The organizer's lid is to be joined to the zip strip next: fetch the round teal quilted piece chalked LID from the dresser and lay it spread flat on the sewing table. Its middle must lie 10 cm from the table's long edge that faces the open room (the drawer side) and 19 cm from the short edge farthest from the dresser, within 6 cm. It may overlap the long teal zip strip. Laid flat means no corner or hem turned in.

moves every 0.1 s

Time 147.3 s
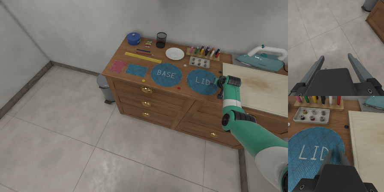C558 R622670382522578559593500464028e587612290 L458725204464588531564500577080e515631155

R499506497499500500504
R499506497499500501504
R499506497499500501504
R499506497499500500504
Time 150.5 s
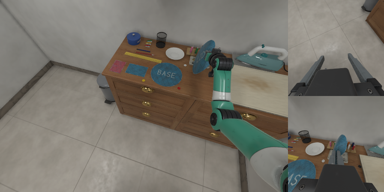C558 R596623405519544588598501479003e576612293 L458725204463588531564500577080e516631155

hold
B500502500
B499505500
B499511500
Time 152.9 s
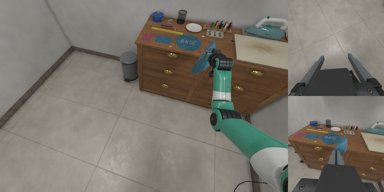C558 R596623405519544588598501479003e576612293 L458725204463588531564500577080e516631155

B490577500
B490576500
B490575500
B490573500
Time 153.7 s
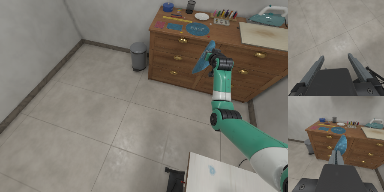C558 R596623405519544588598501479003e576612293 L458725204463588531564500577080e516631156

B492557500
B493553500
B493549500
B494545500
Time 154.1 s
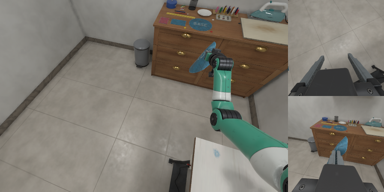C558 R596623405519544588598501479003e576612293 L458725204463588531564500577080e516631156

B495540500
B496534500
B496529500
B497523500
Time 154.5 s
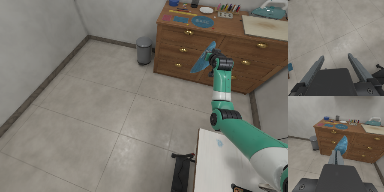C558 R596623405519544588598501479003e576612293 L458725204463588531564500577080e516631155

B498518500
B498512500
hold
B499503500
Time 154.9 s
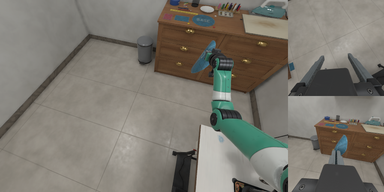C558 R596623405519544588598501479003e576612293 L458725204463588531564500577080e516631155

B499504500
B497509500
B494514500
B492520500
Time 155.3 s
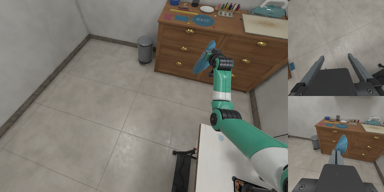C558 R596623405519544588598501479003e576612293 L458725204463588531564500577080e516631155

B491524500
B490528500
B488532500
B486537500
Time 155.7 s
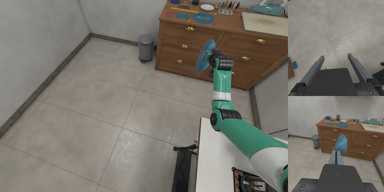C558 R596623405519544588598501479003e576612293 L458725204463588531564500577080e515631155

B484541500
B482544500
B481548500
B480552500
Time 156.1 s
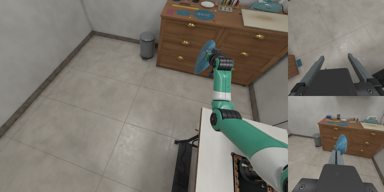C558 R596623405519544588598500479003e576612293 L458725204463588531564500577080e515631155

B479555500
B478558500
B476561500
B475564500
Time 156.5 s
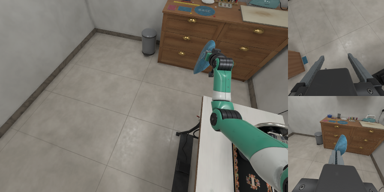C558 R596623405519544588598501479003e576612293 L458725204463588531564500577080e515631155

B474566500
B474568500
B473569500
B473571500
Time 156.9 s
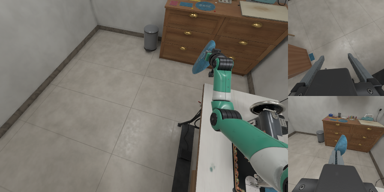C558 R596623405519544588598500479003e575612289 L458725204463588531564500577080e514631152

B472572500
B472574500
B471574500
B471574500
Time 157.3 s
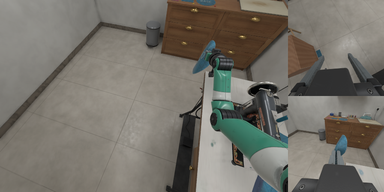C558 R596623405519544588598501479003e576612293 L458725204463588531564500577080e516631155

B471574500
B471574500
B472573500
B472572500
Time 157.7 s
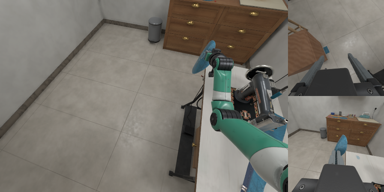C558 R596623405519544588598501479003e575612289 L458725204463588531564500577080e514631152

B473571500
B473570500
B474568500
B474566500
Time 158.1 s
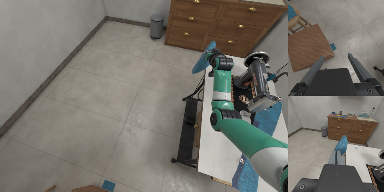C558 R596623405519544588598501479003e575612289 L458725204463588531564500577080e514631152

B475563500
B477560500
B478557500
B479555500
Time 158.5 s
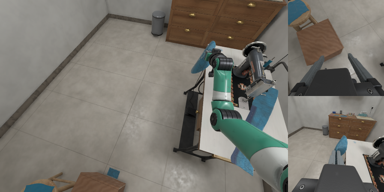C558 R596623405519544588598500479003e575612290 L458725204463588531564500577080e515631153

B480551500
B482548500
B483544500
B484540500
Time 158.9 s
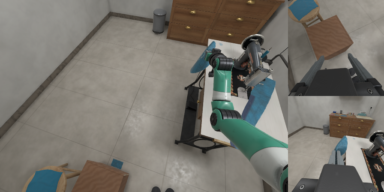C558 R596623405519544588598501479003e576612293 L458725204463588531564500577080e516631155

B486535500
B488531500
B490527500
B491523500
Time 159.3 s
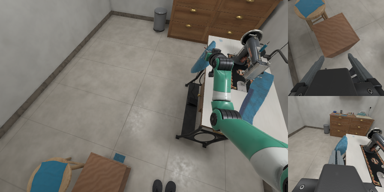C558 R596623405519544588598501479003e576612292 L458725204463588531564500577080e515631154

B493518500
B495513500
B497508500
hold
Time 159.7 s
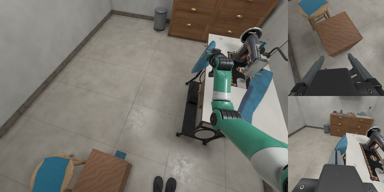C558 R596623405519544588598501479003e576612293 L458725204463588531564500577080e516631156

hold
hold
hold
hold
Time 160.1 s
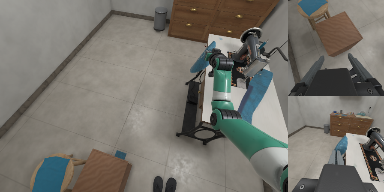C558 R596623405519544588598501479003e576612293 L458725204463588531564500577080e516631155

hold
hold
hold
hold
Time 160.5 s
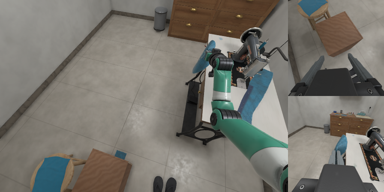C558 R596623405519544588598501479003e576612293 L458725204463588531564500577080e516631155

hold
hold
hold
hold
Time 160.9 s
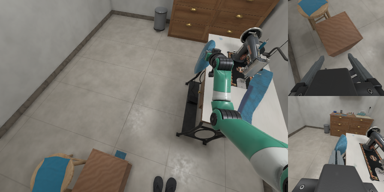C558 R596623405519544588598501479003e576612293 L458725204463588531564500577080e516631155

hold
hold
hold
hold
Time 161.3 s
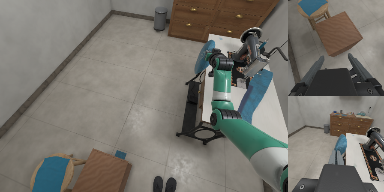C558 R596623405519544588598501479003e576612293 L458725204463588531564500577080e516631155

hold
hold
hold
hold
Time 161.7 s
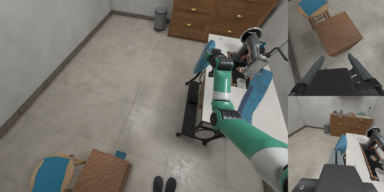C558 R596623405519544588598501479003e576612293 L458725204463588531564500577080e516631155

hold
hold
hold
hold
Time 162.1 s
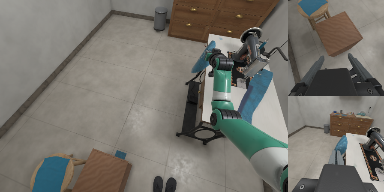C558 R596623405519544588598501479003e576612293 L458725204463588531564500577080e516631155

hold
hold
hold
hold
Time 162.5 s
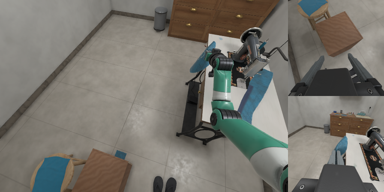C558 R596623405519544588598501479003e576612293 L458725204463588531564500577080e516631155

hold
hold
hold
hold
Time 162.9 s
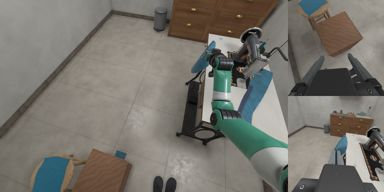C558 R596623405519544588598501479003e576612293 L458725204463588531564500577080e516631155

hold
hold
hold
hold
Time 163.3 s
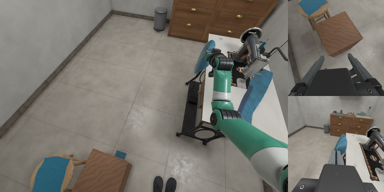C558 R596623405519544588598501479003e576612293 L458725204463588531564500577080e516631155

hold
hold
hold
hold
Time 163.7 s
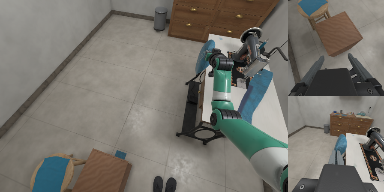C558 R596623405519544588598501479003e576612293 L458725204463588531564500577080e516631155

hold
hold
hold
hold
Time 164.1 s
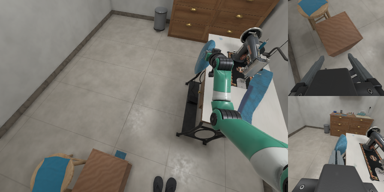C558 R596623405519544588598501479003e576612293 L458725204463588531564500577080e516631155

R499508494499500500500
R498518488497501501500
R497532478495501501500
R496541472493502502500
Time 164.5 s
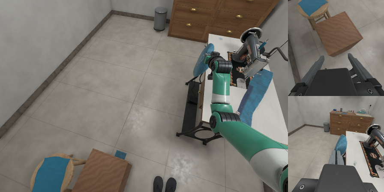C558 R596628402519546587598501478003e576614290 L458725204463588531564500577080e516631155

R496549466491502502500
R495553463490502502500
R495555462490502502500
R495555462490502502500
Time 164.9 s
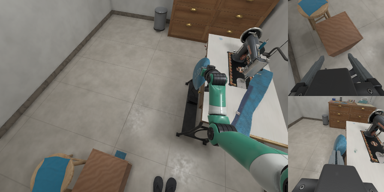C558 R594646390520556581597501476003e574621280 L458725204463588531564500577080e516631155

R497555462490502502500
R500553461490503502500
R508549461491503502500
R519542462493503502500
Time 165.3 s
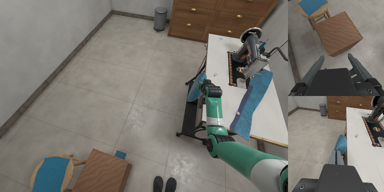C558 R594664376521565573596500473003e573626271 L458725204463588531564500577080e516631155

R532531466495503501500
R541520471496504501500
R547511475497504500500
R549506478498504500500
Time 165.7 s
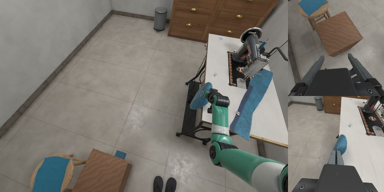C558 R606673365522569569595500469003e575628264 L458725204464588531564500577080e516631156

R551505479499504500500
R551504480499504500500
R551504480499504500500
R551503480499504500500
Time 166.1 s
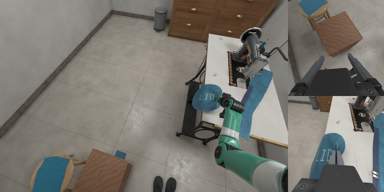C558 R621674359525570567594500466003e580628263 L458725204464588531564500577080e516631155

R550504480499504500500
R549505480499504500500
R542509483497504501500
R535514486495503502500
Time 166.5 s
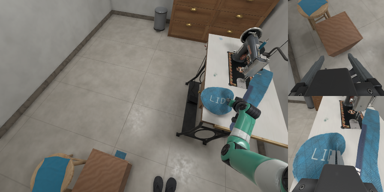C558 R640676351527571565592500461003e586627263 L458725204464588531564500577080e516631155

R523519491492502503500
R515521494491501503500
R509520497491500503500
R506517498492500503500
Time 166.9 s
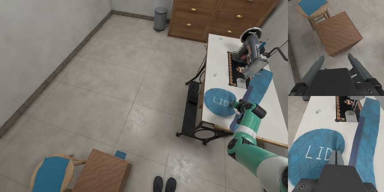C558 R646682349526577559592500460003e592624268 L458725204464588531564500577080e516631155

R503511499
hold
hold
hold
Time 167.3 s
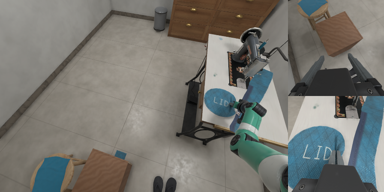C558 R648685348524580555592500460003e594622270 L458725204464588531564500577080e515631155

hold
R499502499500500500537
hold
hold
hold
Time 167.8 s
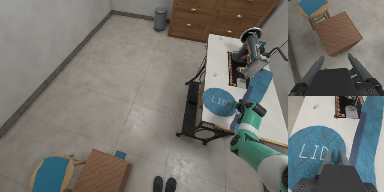C558 R648685348524580555592500460028e594622270 L458725204463588531564500577080e515631155

hold
R499502499
R499501499
R499496498502501499500
R499488497506502498500
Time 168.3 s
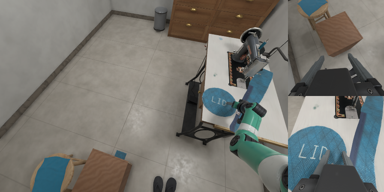C558 R648685348525579556591500460040e593622269 L458725204463588531564500577080e515631155

R498478495510504495500
R497468493514506494515
R491461487515507493500
R486456481515507493532
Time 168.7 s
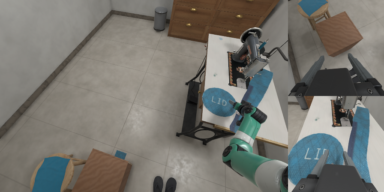C558 R646674345534568565588500453054e586627261 L458725204463588531564500577080e516631155

R482456476513507493500
R481461475511507494518
R484470479508506495500
R488478484506504497500
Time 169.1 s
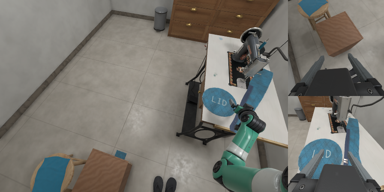C558 R640661337544558569585500447080e575632249 L458725204463588531564500577080e516631155

R493487492
hold
hold
R500500500
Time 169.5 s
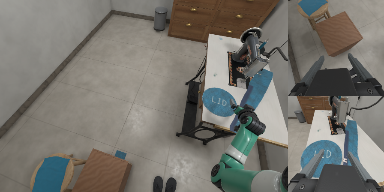C558 R639659335545556570584500446080e572632246 L458725204463588531564500577080e516631155

hold
hold
hold
hold
